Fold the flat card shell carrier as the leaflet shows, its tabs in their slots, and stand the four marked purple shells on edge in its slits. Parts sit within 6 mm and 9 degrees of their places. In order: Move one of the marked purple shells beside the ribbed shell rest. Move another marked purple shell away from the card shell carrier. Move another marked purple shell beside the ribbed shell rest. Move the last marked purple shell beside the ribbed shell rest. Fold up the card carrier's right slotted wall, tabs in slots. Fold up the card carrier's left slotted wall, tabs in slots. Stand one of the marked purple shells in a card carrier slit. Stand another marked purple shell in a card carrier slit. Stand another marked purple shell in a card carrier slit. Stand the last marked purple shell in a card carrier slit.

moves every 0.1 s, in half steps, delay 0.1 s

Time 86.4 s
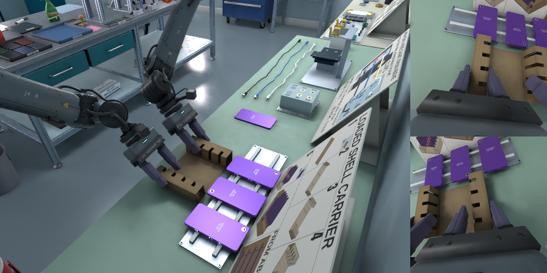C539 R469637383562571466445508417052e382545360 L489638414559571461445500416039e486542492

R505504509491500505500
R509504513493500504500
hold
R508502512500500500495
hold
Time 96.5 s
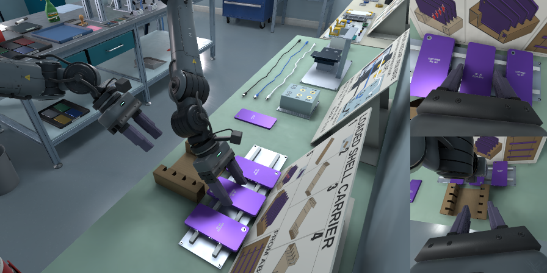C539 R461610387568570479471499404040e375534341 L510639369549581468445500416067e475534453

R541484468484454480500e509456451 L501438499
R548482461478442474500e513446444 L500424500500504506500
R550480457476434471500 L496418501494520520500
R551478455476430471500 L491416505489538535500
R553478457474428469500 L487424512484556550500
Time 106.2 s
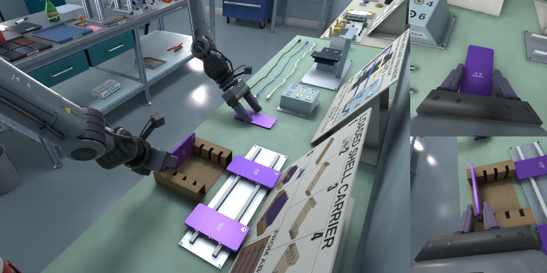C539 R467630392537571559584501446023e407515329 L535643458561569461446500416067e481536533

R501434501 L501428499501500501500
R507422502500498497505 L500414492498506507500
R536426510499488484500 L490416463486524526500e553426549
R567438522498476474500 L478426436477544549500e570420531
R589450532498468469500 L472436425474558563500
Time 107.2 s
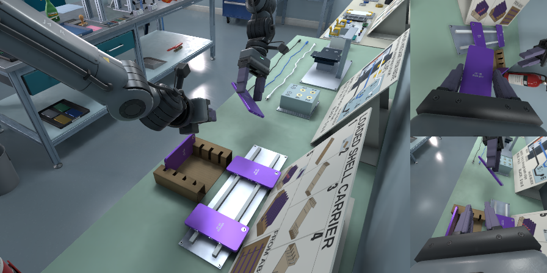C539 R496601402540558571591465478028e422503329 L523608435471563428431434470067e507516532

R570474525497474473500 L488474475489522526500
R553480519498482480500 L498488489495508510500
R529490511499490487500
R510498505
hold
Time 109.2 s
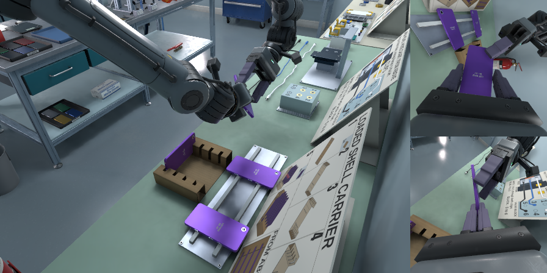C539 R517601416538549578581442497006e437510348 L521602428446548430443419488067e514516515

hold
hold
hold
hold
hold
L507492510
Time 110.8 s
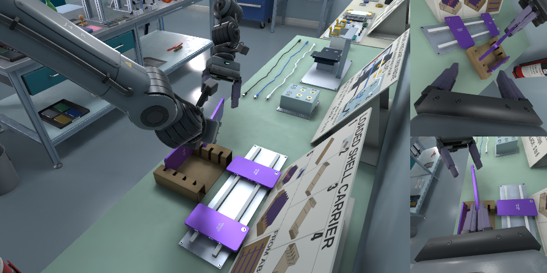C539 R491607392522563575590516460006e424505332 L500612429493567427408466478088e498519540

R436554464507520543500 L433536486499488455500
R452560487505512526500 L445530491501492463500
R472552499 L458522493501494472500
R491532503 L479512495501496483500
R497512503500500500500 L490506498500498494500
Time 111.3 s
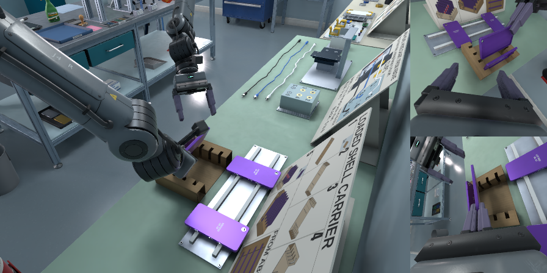C539 R477620385513564575576542451006e420510333 L485620426521565427404499471088e482531539

hold
hold
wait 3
R503498500
hold
hold
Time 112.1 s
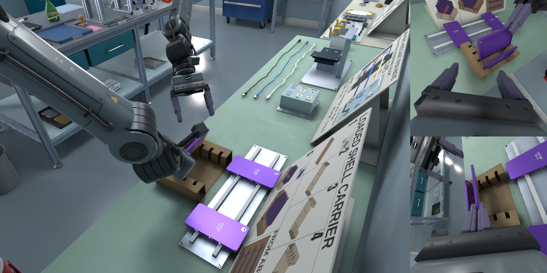C539 R477620385513564575576542451006e420511334 L485620426523565427405500470088e481533539

hold
R500506500504500499500
R499514499507500496500
R499514501
R499510501
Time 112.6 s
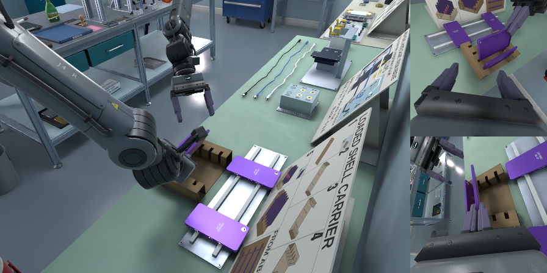C539 R477622385514562577577543452006e420513335 L485620426523565427405500470088e481533539

R499506496
R496502493
R496502496497500503500
R499502501496500504500
R504502502497500503500
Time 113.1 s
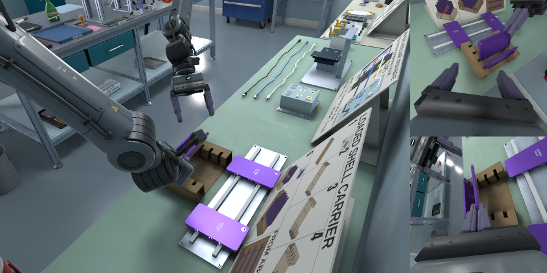C539 R477623384513563576576543451006e420514336 L485620426523565427405500470088e481533539

R506502500
R504502499499500499500
R504502499495500494500
R497502503488500484500
R490500507481500471500
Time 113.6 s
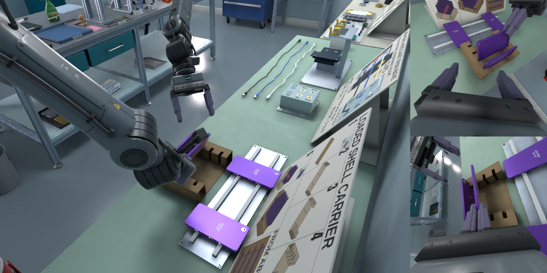C539 R478624385517566573578536449006e419513334 L485620426523565427405500470088e481533539

R484502509477500464500
R484504509479500465500
R491502508487500480500
R497500503496500493500
hold
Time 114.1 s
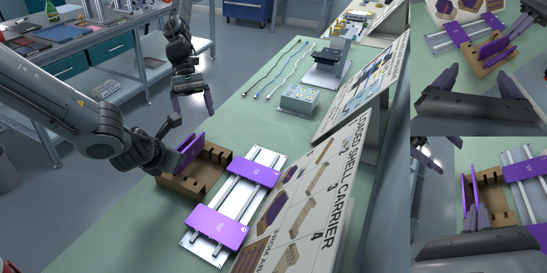C539 R475624387533571563584509446006e410512329 L485620426522565427404500470088e481533539

hold
hold
hold
R499502501
hold
hold
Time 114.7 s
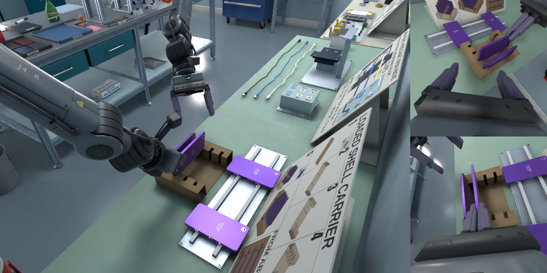C539 R475625387533570563584509446006e410512329 L485620426523565427405500470088e481533539

hold
R497510503495500491500 L500498500500502500460
R494522505491500484500 L501494501500504500460
R495524507493500490500 L501494504501504499460
R501520504 L503494506503504500500
R503512500499500499500 L504492504501506501460
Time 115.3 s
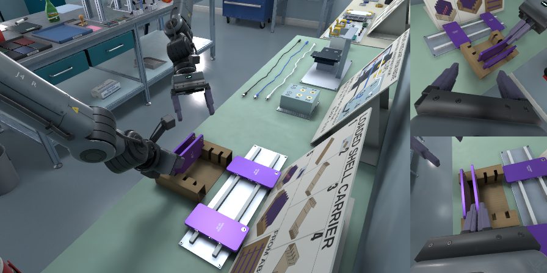C539 R474628388537571560584501446006e408515330 L485620427521565427404500472081e482532539

R501506501500500500517 L504492504501508501473
R500504500500500500500 L503492506503508500500
R500500500 L504490504503506500500
R500482500 L503490506503508500500
R500460500 L504488507503508500500
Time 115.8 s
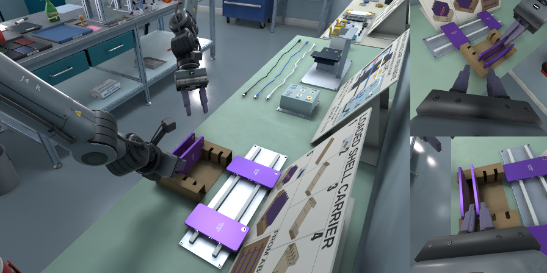C539 R474630388538571560584501446019e408516331 L486617428516567427402500478040e485528541

R501444499 L503488506503508500500
R506444500499506501540 L503488506501510501500
R535470506495534507540e497490491 L504490507503510503500
R569498512492566512540 L504490507504508502500
R589510516492588515536 L504490507503506500500
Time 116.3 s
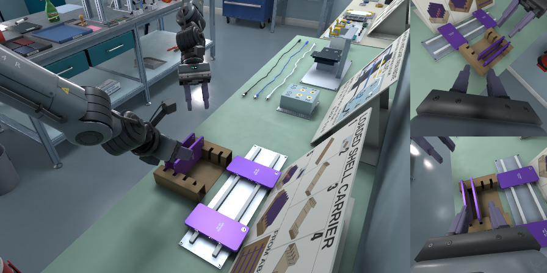C539 R477619388543573554578501437052e406509325 L487614429509569428401500487040e489524543

R596510512494598517500 L503492506501506501500
R602506509497602514500 L503492503501506501500
R602502509498602510500 L504492504501506499500
R597500508497598506500 L503494506501506499500
R588498506496588504500 L501494504501504501500
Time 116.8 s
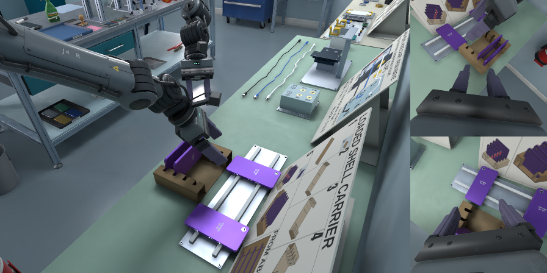C539 R504620391558581503499504400088e415524342 L488612431505570429400500493040e492521544

R569496504494568503500 L503494503501504501500
R548496502496546501500 L501496501500504500500
R523498501497524500500
R506500500
hold
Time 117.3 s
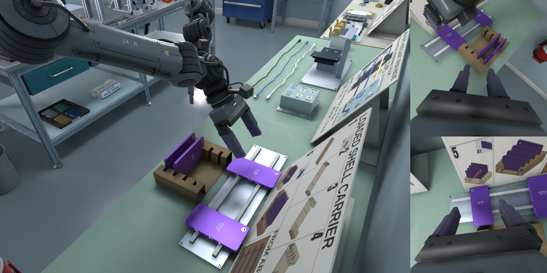C539 R520619392549582470447501415088e426532365 L488611432502571429400500496040e493520545

hold
R506516497
R510534493
R513544493
R513546493
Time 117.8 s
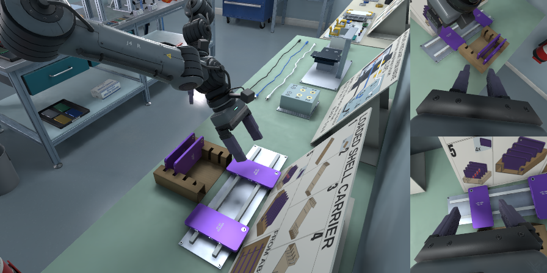C539 R521623391549582469446500416088e428532368 L488611432502570429400500496040e493520545

R510540493497500500500
R506532495
R504518499500500500500
hold
hold
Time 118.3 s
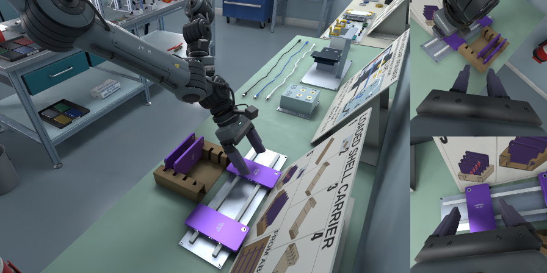C539 R524633390549582469446500416088e432532378 L488611432502571429400500496040e493520545

hold
R500508500
R501518499
R500522500501500501500
R500520500
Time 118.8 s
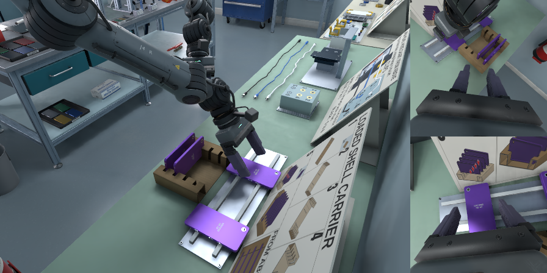C539 R524635389549582469446500416088e432532380 L488611432502570429400500496040e493520545

R500518500
R499516501500500500467
R499510501
hold
hold
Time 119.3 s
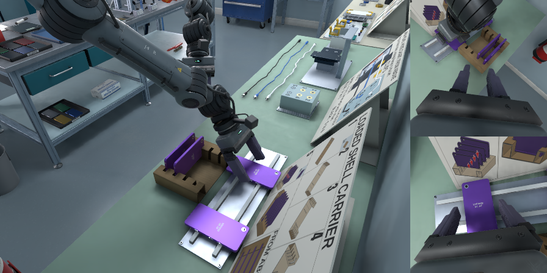C539 R524639390548582469446500416088e434532388 L488611432502571429400500496040e493520545

hold
hold
hold
hold
R500498500 L503498497499502499488
R500480500 L516494488493514493500
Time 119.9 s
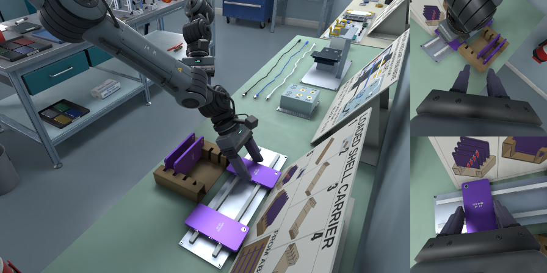C539 R524639389548582469446500416067e434532388 L488611432502570429400500496040e493520545

R501458499 L529488476488528487500
R502434496 L545480461480544478500
R499420499504496502500 L556476451474556472500
R489422500523480501500 L560474450471560469500
R476428501540464499500 L559472448471560469500
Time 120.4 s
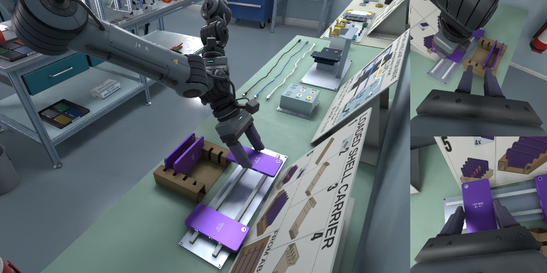C539 R523626390548583471447501415067e430531370 L497607424489560421405517526028e500518539

R468444497545458499500 L547478454476552474500e564474427
R467462500544458500500 L540482463481544479500e574454418
R470470503544460500500e458488452 L541484473482538481500e568448415
R467470503547458500500e464496468 L541484473481540479500e557452409
R456466503552452501500e484486471 L545484466478546477500e547458391
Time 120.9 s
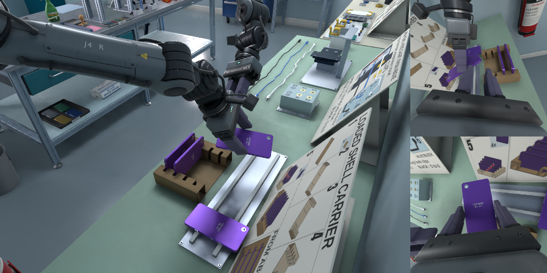C539 R516612390550584521480535409067e415527346 L510601413464548420434547558028e516510519

R453460500555450501500e509474475 L548482464477548475500e531468387
R463462496547458500500 L541484470481540479500e513484409
R472474499534470498500 L528490483489528485500e502496438
R484488504518484499500 L510498493496514493500
L501500499499504499500
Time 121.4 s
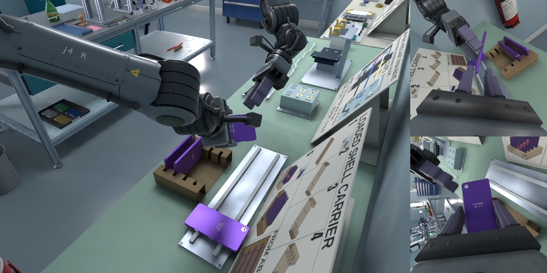C539 R506603389532564569512570430067e417522341 L521596405444543430469568567028e523503494

hold
R500500500 L500500500
hold
hold
R501498499
hold
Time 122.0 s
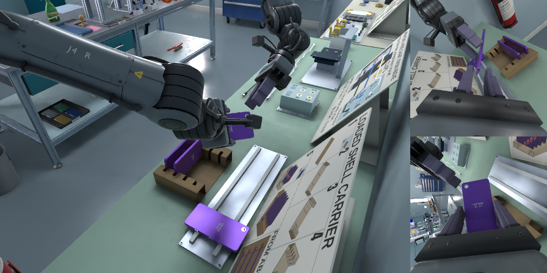C539 R505602390531562572514572432067e418522342 L522596405443543431471569567028e523504493

hold
hold
L492506488
L482514478
R499500499 L477518472503502500500
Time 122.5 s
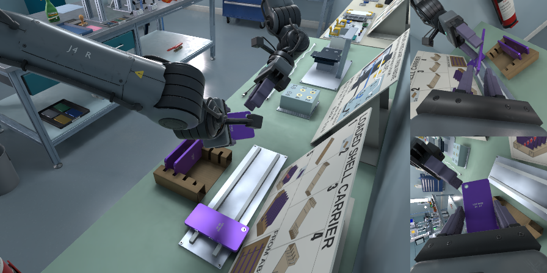C539 R505602390531562572514572432067e418522341 L520597403443543431471569567028e523504492

R499500499 L478518474
L481514477
L484512482501500501472
L493506490
hold
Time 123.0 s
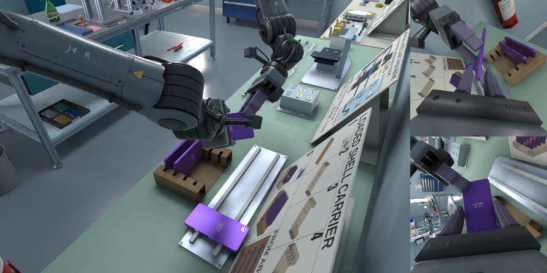C539 R505602389531563572514572432067e418522341 L515601397441544432471567568028e520508486

L500500500
hold
hold
R500500500499500501521
hold
L500500500501500499500
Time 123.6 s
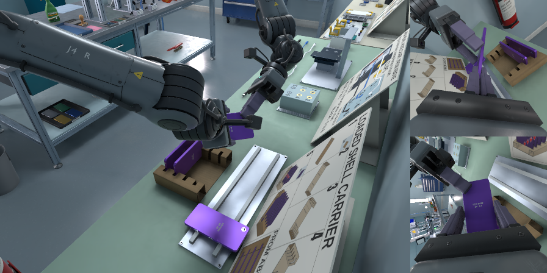C539 R505602390531562572513572432067e418522341 L515601397442544432471568568007e520508486

hold
hold
hold
R500498497
R494486484
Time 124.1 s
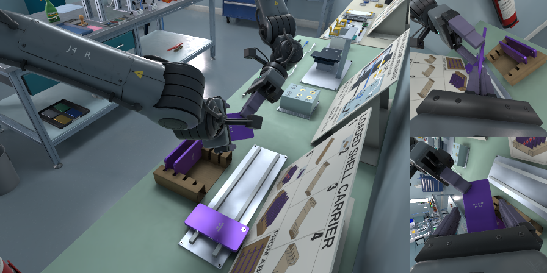C539 R505602389530563572513572432088e418521341 L515601397442545432472567568006e520508486

R484472465 L500500500501498501500
R470468444 L493504498514492509500
R459474429499502499500 L486508499529484519500
R455502416483516497500 L480510499543476528500
R458530414468532495500 L474512502554472535500
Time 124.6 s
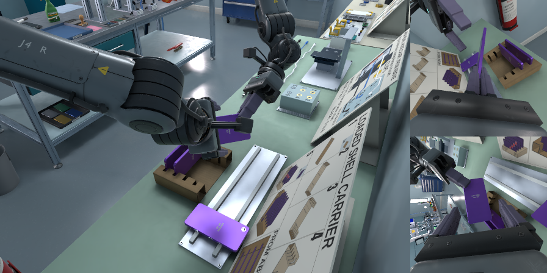C539 R497597373535566566510567427088e405518331 L513603397443550435455548576006e522506486

R473542435461540493500 L473512503548474532500
R492542456459542491500 L480510502540478526500
R501542469459540491500 L486508502537482523500
R501542469458542493500 L482508501536482524500
R501542466456544491500 L476512501540478526500
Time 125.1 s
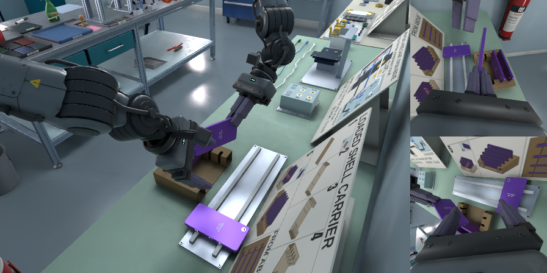C539 R493607361555579525486539409088e387522329 L507605397442559444434506575006e522504484

R500544465452546490500e471554551 L473518506546476529500
R496544466451548491500e488560563 L473522506546476529500
R491540470458544493500 L470542509537478525500
R492528474465536494500 L468556510529484519500
R495514486479520498500 L474554510515492510500
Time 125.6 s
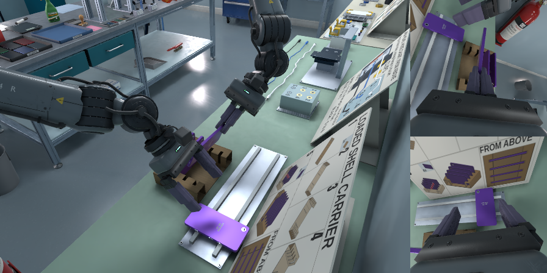C539 R492618351560574469450504414088e383533341 L500614399437563455424462553006e519508478

R500506497 L486538508504498502500
L494520503
R501500501499500499500
L501500501500500500500
hold
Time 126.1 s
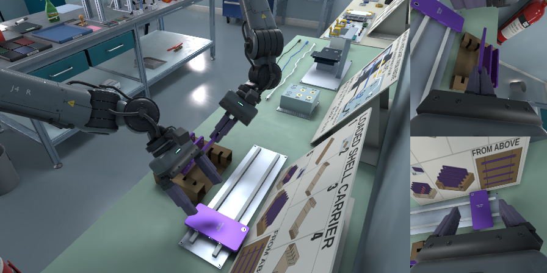C539 R492619350559571461445499416088e386536345 L497621400436564457424457549006e514514475

hold
R501502499 L500500497
R503506497 L499506496496498501500
R506512497 L496512496493498504500
R506518497 L496512498
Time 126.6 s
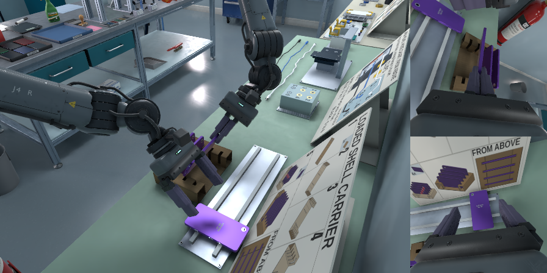C539 R492620350559571461445499416088e387536345 L497622400436563455424458549006e513515475

R507522496 L499510499
R509522495 L503506503
R509524495 L504504507
R507524496501498501500 L501504507503500497500
R509524497 L500504503507500496500
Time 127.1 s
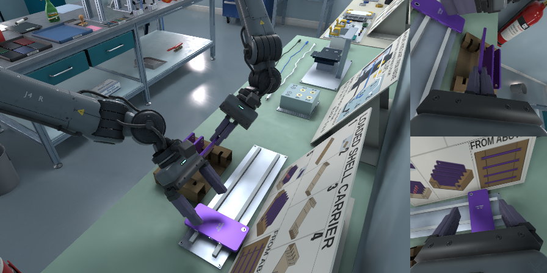C539 R494626348559571461445499416088e390538348 L497623400436561454424458550006e511517474

R507522496 L501504499
R506520497 L503504497501500499500
R504516496 L503502497500500497500
R506512497 L503502497497500491500
L496502501491500481500
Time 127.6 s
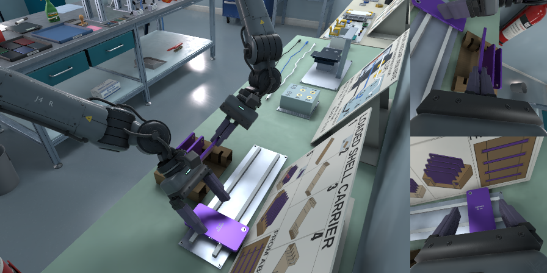C539 R496632347559571462446500416088e394539351 L497624399437564455423459549006e511517473

L488502505481500471500
L484504509476500465500
L484504509477500467500
L490502507487500480500
hold
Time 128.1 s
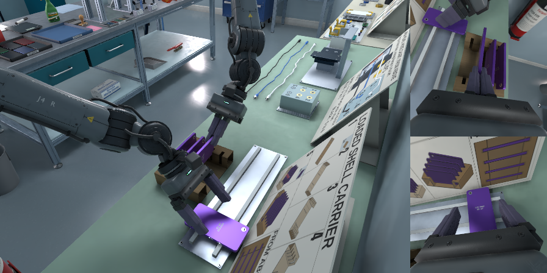C539 R497632347559571462446500416088e394539351 L494625401456570444416490553006e516514486

R500500497 L500500500499500499500
hold
L500500500
R500502500 L500502500
R500508500 L496510501495500494500
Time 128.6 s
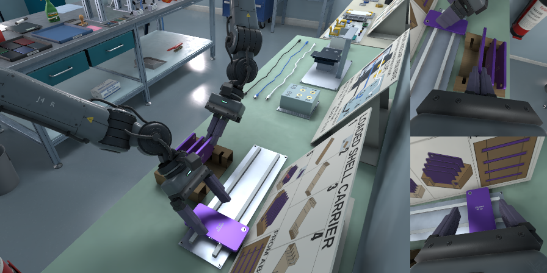C539 R496632347559571462446500416088e394539351 L494625401457570443416492553006e517514487

R499516501 L493520504491500487500
R497522503 L494522505493500490500
R500522503 L499518501
R503520500501500499500 L501514499499500499500
R499518499501500499467 L501508499499500499517
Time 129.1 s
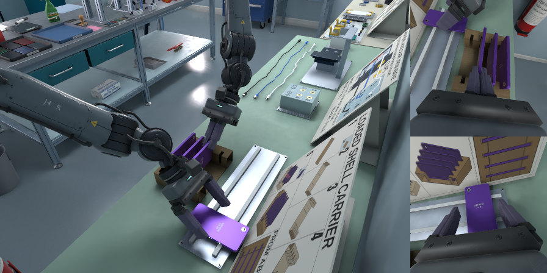C539 R496637347559571462446500416088e396540354 L493630402462570440416500554006e514518488

R499510501
R500504500
hold
hold
hold
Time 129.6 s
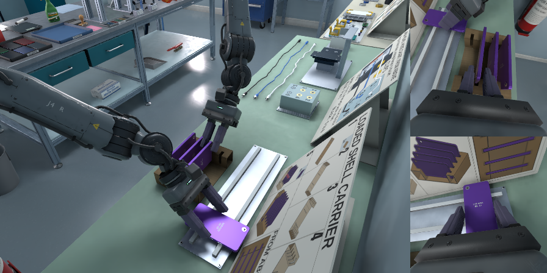C539 R496639347559571462446500416067e397541356 L493630402462570440416500554023e514518488

R500496500 L500496500
R500476500 L500478500
R499454499 L500454500
R501430499 L503430497
R501414501507496499500 L505416493499504499505e537440520
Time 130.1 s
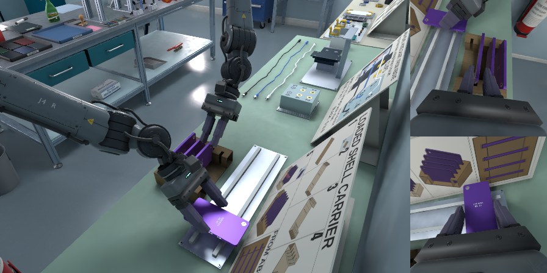C539 R496632347559571462446500416067e394539352 L493623402462570440416500554023e516515490

R498414515531480496500 L515412472486522494500e533442494
R493418528555462492500 L526416446474540486500
R486424538573450490500e443452438 L532422429467552482500
R481430545582446492500e469472469 L538428426463558480500
R476434547585446492500e505484485 L539432431463558480500
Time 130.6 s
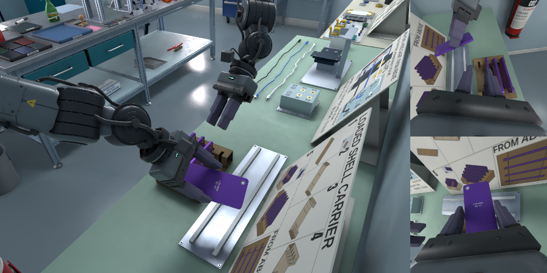C539 R494609354567573513473541413067e380529336 L499601390451563440438523575028e524500486

R473436544580448492500 L535436435467554482500
R479444530564458492500 L529448446472544485500
R486456521550470495500 L523462460479534489500
R491476517530482497500 L511480479489518494500
L502494493496506498500
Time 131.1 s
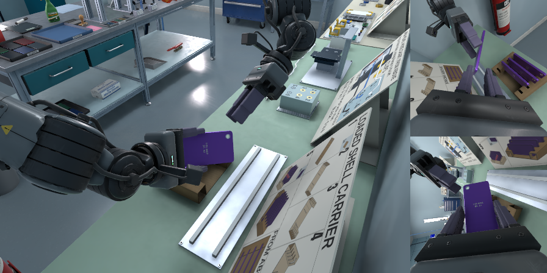C539 R489595363554542573505585447067e389524332 L507586375435556448477550583028e522494468

R499500501
hold
hold
L495508494
L485518487
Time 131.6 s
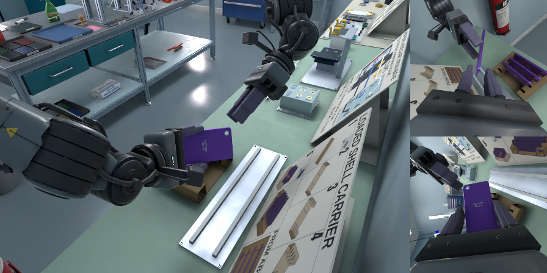C539 R489595363553541574506586449067e391524332 L507586375435556449478551583028e521494466

L477522481499500499500
L475522479
L479520484
L482518487500500500472
L489510491
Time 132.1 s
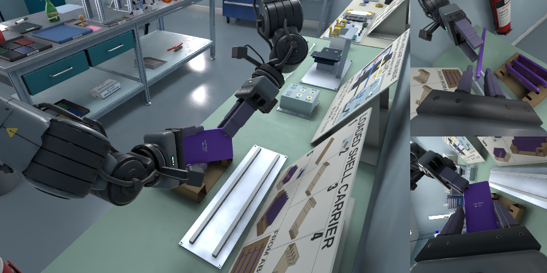C539 R489595363553541574506586449067e391524332 L501592370435556448478552583028e517499462

hold
L500500500
hold
hold
R500500500500500500521
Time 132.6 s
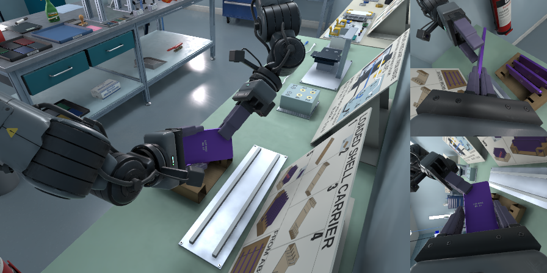C539 R489595363553541574506586449067e391524332 L500593369435556448478552583007e516500461

hold
hold
hold
hold
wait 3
R499498499
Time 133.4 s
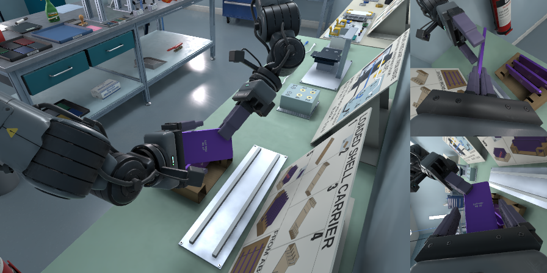C539 R489595363553541574506586449088e391524332 L500593370435556448478551583006e516500461

R491492487
R478486474
R467502476480506499500 L503506509508492506500
R459526491453514497500 L506514521522480515500
R460552518431520493500 L509524536535470523500
